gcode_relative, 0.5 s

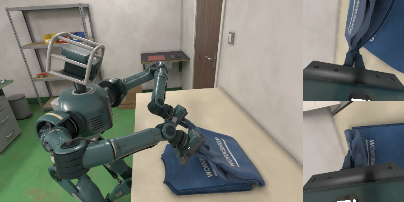R 641 -85 954, 71 33 -63, -56 -28 -78, 8. L 548 95 954, 71 34 -62, -56 -25 -79, 7. Base. Camera 654 -660 1467, -33 83 -44, 94 35 -6

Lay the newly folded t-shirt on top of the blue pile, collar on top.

T1 G91 G1 X-21.3 Y-11.2 Z-26.9 A0.8 B-1.1 C0.0 S4.2
T2 G91 G1 X-21.6 Y-11.6 Z-27.3 A0.7 B-1.6 C0.1 S4.3
